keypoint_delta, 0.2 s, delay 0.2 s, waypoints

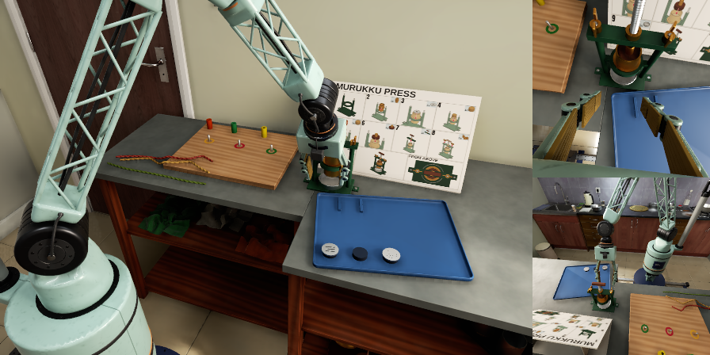R 166 689 997, 15 91 39, 94 0 -35, 91. Base. Camera 806, -2 57 82, 100 3 0

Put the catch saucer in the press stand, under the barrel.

R498477493498502495498502495 B500500500
